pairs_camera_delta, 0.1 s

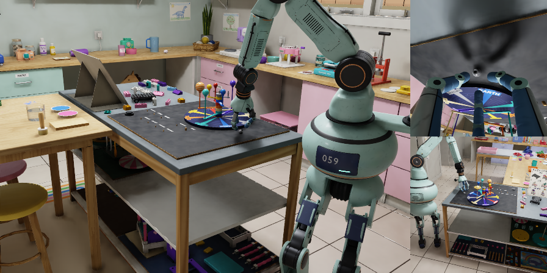R 149 -52 1693, -3 76 65, -99 -10 8, 38, tips 0 -27 147, 23 14 147, -23 13 147. Base. Camera 1331, 2 -94 -34

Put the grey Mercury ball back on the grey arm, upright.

position x=+1 y=-1 z=+4 rotation rx=-4.9 ry=-3.3 rz=-2.9 grip=-1 thumb thumb_x=+0 thumb_y=-1 thumb_z=+0 index index_x=+1 index_y=+0 index_z=+0 middle middle_x=+0 middle_y=+0 middle_z=-1
